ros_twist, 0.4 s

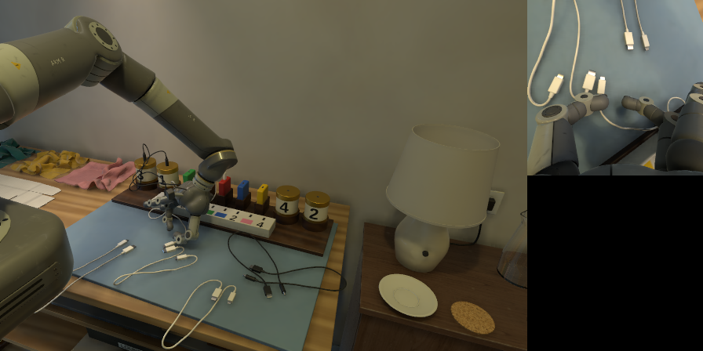R 569 87 35, -33 41 -85, 47 85 24, 19, tips 0 -22 158, 30 124 158, 0 21 160, -30 120 161. Base. Camera -74 -423 627, 84 30 -45, 35 -93 4

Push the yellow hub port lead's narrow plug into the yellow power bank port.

twist: {linear: {x: -0.021, y: -0.005, z: 0.085}, angular: {x: 0.00, y: 0.00, z: 0.00}}
gripper: {position: 0.019}
thumb: {thumb_x: 0.000, thumb_y: 0.000, thumb_z: 0.000}
index: {index_x: 0.000, index_y: 0.000, index_z: 0.000}
middle: {middle_x: 0.000, middle_y: 0.000, middle_z: 0.000}
ring: {ring_x: 0.000, ring_y: 0.088, ring_z: -0.044}
cmd_vel: {linear: {x: 0.000, y: 0.000}, angular: {z: 0.000}}
